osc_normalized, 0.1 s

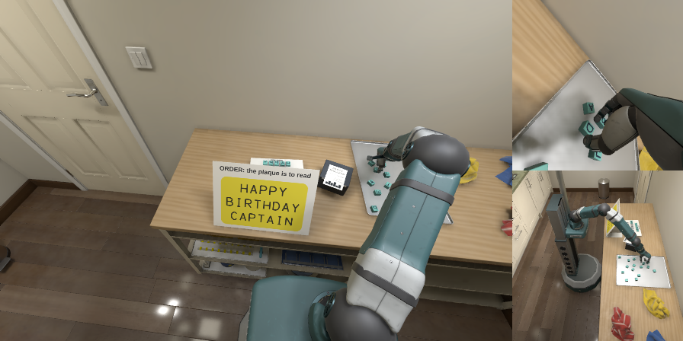R 686 -306 37, -7 -19 -98, 98 -18 -4, 16, tips 15 25 124, 15 69 125, 6 43 74. Base. Camera 16 182 747, 63 7 -77, 12 -99 0

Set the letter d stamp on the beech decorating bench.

[0.000, -0.001, -0.021, 0.000, 0.000, 0.000, 0.78, 0.000, 0.000, 0.000, 0.000, 0.000, 0.000, 0.000, 0.000, 0.000, 0.000, 0.000, 0.000]
